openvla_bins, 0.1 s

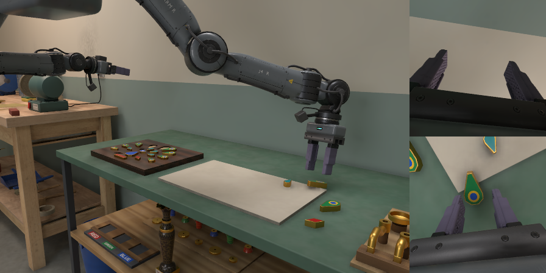R 314 87 865, -16 99 6, -51 -13 85, 46. L -371 -283 1362, 62 1 78, -77 -18 62, 94. Base. Camera 323, 1 -98 -21

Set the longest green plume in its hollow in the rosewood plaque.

130 130 127 126 130 130 126 128 128 128 128 128 128 255 128 128 128
